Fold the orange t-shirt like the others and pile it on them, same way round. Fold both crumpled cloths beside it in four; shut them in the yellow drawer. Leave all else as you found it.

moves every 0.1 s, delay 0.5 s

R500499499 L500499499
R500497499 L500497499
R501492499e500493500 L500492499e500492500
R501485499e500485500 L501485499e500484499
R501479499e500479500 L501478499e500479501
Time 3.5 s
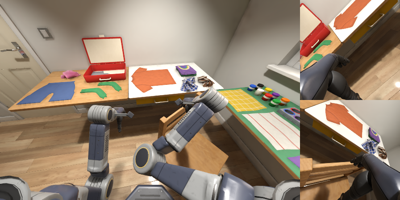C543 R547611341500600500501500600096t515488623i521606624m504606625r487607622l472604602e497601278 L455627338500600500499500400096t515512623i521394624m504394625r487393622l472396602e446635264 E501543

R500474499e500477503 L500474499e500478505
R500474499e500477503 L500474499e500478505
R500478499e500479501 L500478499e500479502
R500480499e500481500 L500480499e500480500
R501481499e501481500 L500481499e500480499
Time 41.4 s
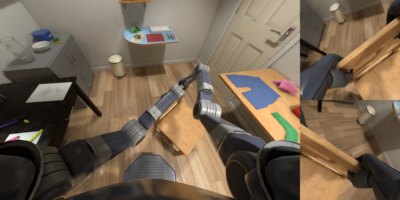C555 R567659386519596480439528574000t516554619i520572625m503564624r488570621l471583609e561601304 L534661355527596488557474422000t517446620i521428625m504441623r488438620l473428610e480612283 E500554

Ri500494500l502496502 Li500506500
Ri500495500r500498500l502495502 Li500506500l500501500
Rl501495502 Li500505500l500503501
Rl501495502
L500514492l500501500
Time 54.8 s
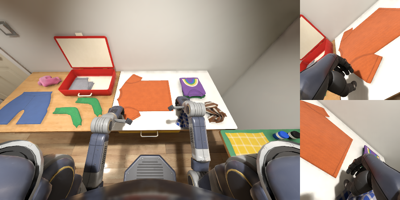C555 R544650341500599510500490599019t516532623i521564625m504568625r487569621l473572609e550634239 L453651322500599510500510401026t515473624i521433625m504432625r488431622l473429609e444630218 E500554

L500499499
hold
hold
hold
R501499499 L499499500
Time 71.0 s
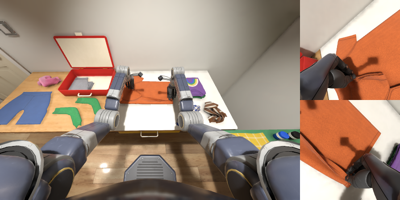C555 R536660367500582443500557582000t516544624i521557627m502551625r487547622l472549609e544611297 L460657391500598480500480402000t512452623i521453625m504449626r488453622l473451609e448610298 E500554

hold
hold
hold
hold
hold
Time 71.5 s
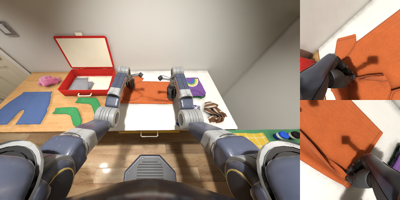C555 R536661367500581442500558581000t516545624i521556627m502551625r487547622l472549609e544609298 L460659393500598480500480402000t512452623i521453625m504449626r488453622l473451609e448607300 E500554

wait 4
R500500500 L500501500
R500501500 L500503501
R501501500 L500503501
R501502500 L500503500
R500502501 L500503500
L500503500
L500501500
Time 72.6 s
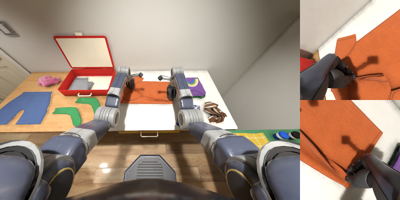C555 R536661367500581442500558581000t516545624i521556627m502551625r487547622l472549609e544609299 L460659393500598480500480402000t512452623i521453625m504449626r488453622l473451609e448607300 E500554

hold
R500500499
hold
hold
hold
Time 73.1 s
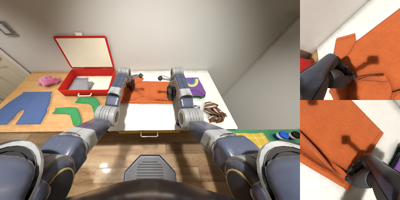C555 R536662368500581442500558581000t516545624i521556627m502551625r487547622l472549609e544608299 L460662394500598480500480402000t512452623i521453625m504449626r488453622l473451609e448606301 E500554

R501498499
L500499498
R500498498
R500499498
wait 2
R500499499
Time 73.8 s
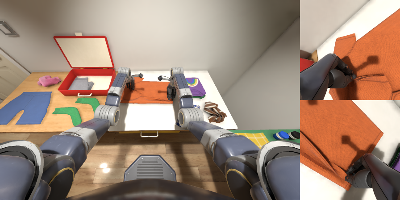C555 R536662368500581442500558581000t516545624i521556627m502551625r487547622l472549609e544608299 L460662394500598480500480402000t512452623i521453625m504449626r488453622l473451609e448606301 E500554

Rt504531482i499478490m503492495r500502500l500502500 Lt507473484i497516492m501510494r500498500l499498500
Rt501511493i500493496m502502498r500508500l498508501 Lt504493495i500499499m500496499r500492500l498492501
Rt500486500i501509499m501513500r500517501l499519501 Lt503516501i500483501m500483501r500483500l499481501
Rt499477501i501515500m501514500r499523500l500520500 Lt503526503i500478502m500484500r500481500l500479500
Rt498474501i500515499m502516501r500518500l501514499 Lt503526503i499481501r500487500l501487499
Rt499485500i500509499m501512500r501509499l501507499 Li499488500m500492499r500491500l501492499
Rt500495500i500505499m500507500r501503499l501504499 Lr500494500l501496500
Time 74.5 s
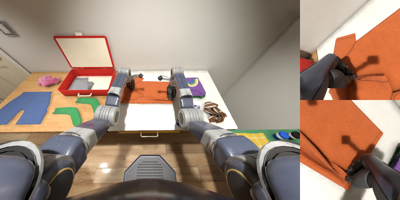C555 R536662368500581442500558581000t516545624i520557627m502551625r487547622l472550609e544608299 L460662394500598480500480402000t512452623i522453625m504449626r488453622l473451609e448606301 E500554

Rt500501500
Ri500503500m500503501r500501500l500502500
hold
Ri500502501m500503501
R500500499i500502501m500504501
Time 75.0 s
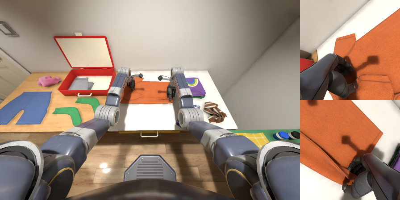C555 R536662368500581442500558581034t515521624i521571625m504569625r487571622l472572609e544608299 L460662394500598480500480402031t515477624i521430626m503431626r488431622l472428609e448606301 E500554

hold
R500500500m500503501
L500499500
R500500500m500503501
R500500500
R501500500 L500499499
R501499500i500501501
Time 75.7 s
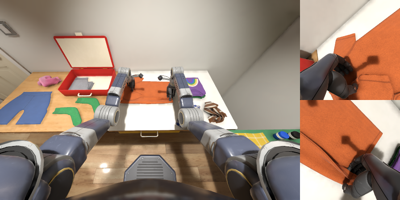C555 R536662368500581442500558581035t515522624i521572625m504571625r488572622l472574609e544608300 L460662394500598480500480402035t515478624i521428626m503428626r488428622l473426610e448606301 E500554

R500499500 L500498500
R500499501
R500499502 L500498500
R500498502m500501501
R500498502 L500498500
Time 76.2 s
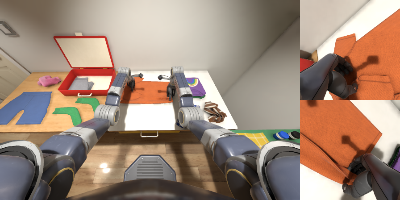C555 R536661369500581442500558581035t515522624i521572625m504572625r488572622l472574609e544607300 L460662395500598480500480402035t515478624i521428626m503428626r488428622l473426610e448606302 E500554

R500498502i500500499 L500498500
R500497502i500499499m500499499 L500498500
R500497503 L500498500
R500497503m500499499 L500497500
R500496503503500500500m500499500 L500496500501500500500
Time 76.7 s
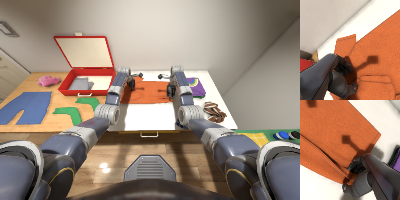C555 R536661370500581442500558581036t515522624i521572626m504573626r488572622l472574609e544606301 L460661395500598480500480402035t515478624i521428626m503428626r488428622l473426610e448605302 E500554

R500494503507500500500 L500494499504500500500
R500492502511500500500 L500492498506500500500
R500490502512500500500 L500491498507500500500
R500488503512500500500 L500488499507500500500
R500487505512500500500 L500487499507500500500
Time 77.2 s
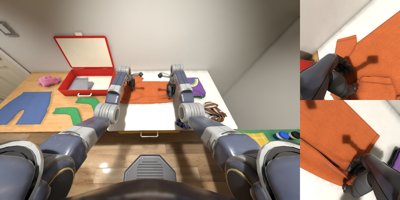C555 R536660372500581442500558581035t515522624i521572625m504572625r488572622l472574609e544603303 L460661396500598480500480402035t515478624i521428626m503428626r488428622l473426610e448604303 E500554

R500486505512500500500 L500485499507500500500
R500485505512500500500 L500484499507500500500
R500488504509500500500 L500487499505500500500
hold
hold
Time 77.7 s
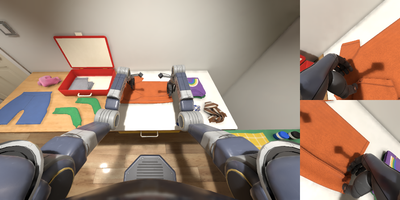C555 R536655376500592460500540592035t515522624i521572625m504572626r488572622l472574609e544611297 L460656397500600491500491400035t515478624i521428626m503428626r488428622l473426610e448610298 E500554

R500500499
hold
hold
L500498499501500500500
B506500500
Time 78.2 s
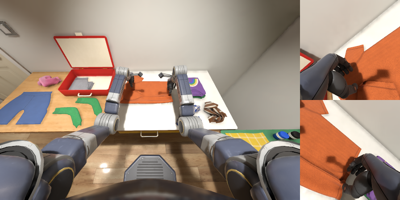C555 R536650379500597474500526597035t515522624i521572625m504572626r488572622l472574609e544615292 L460650397500600500500500400035t515478624i521428626m503428626r488428622l473426610e447613295 E500554

B516500500
B528499500
R500502503500500500500 B537498500
B543498500
B546499499
L500498497 B546499499
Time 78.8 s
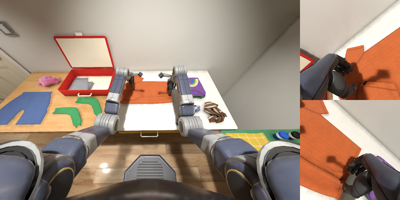C555 R536650379500597474500526597035t515522624i521572625m504572626r488572622l472574609e544615293 L460650397500600501500501400035t515478624i521428626m503428626r488428622l473426610e447614295 E500554

B542498500
B536498500
B528499500
B517500500
B506500500
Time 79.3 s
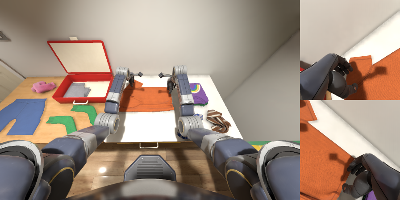C555 R536651379500597474500526597035t515522624i521572625m504572626r488572622l472574609e544615292 L460651397500600500500500400035t515478624i521428626m503428626r488428622l473426610e447613295 E500554

hold
hold
hold
hold
hold
